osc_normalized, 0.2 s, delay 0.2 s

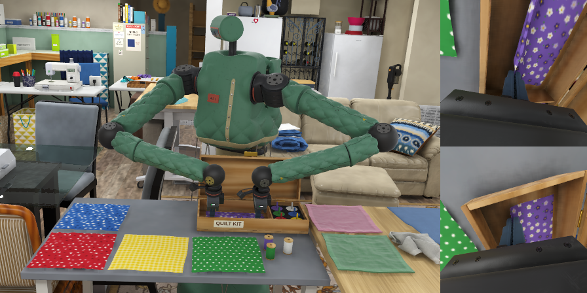R 527 156 43, -23 -11 -97, -86 -44 26, 2. L 441 326 42, -23 -12 -97, -86 -44 26, 2. Base. Camera 2055 880 836, -87 -40 -28, -43 90 5

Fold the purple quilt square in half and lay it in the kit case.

[0.003, 0.004, -0.006, 0.003, -0.009, 0.001, 0.95, 0.009, 0.002, -0.009, 0.000, 0.000, 0.000, 0.91, 0.000, 0.000, 0.000]
